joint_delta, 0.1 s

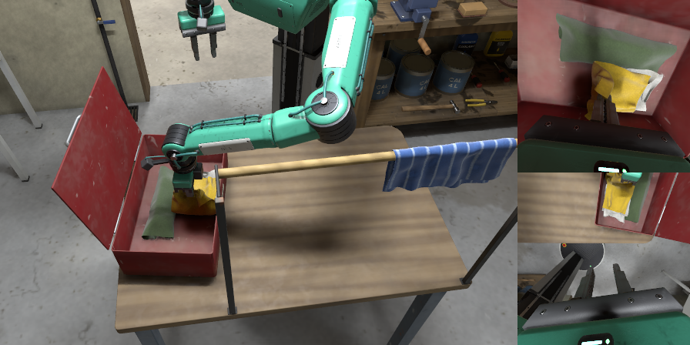R joints 88 22 -84 131 -88 95 55, 354 -25 365, 1 -1 -100, 81 -59 1, 35. L joints 71 24 -100 83 77 -71 7, 589 85 91, -5 -3 -100, -83 -56 5, 2. Torso joints 811. Base. Camera 1095 692 1091, -52 -38 -77, -59 81 0

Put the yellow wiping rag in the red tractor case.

L495498498518490500521501 B500500500
